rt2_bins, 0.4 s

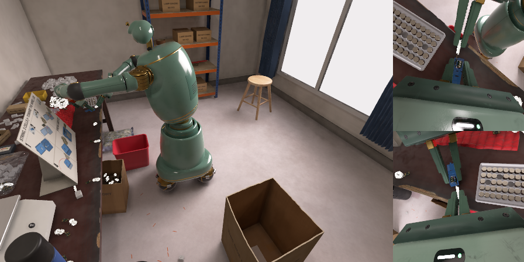R 549 153 743, 34 62 -70, 88 -48 0, 5. L 570 206 739, -28 -50 -82, -88 48 1, 21. Base. Camera -431 1236 1450, 20 -78 -59, -97 -24 0

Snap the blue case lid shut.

0 128 129 128 128 128 129 255 128 128 128 128 128 128 220 128 128 128
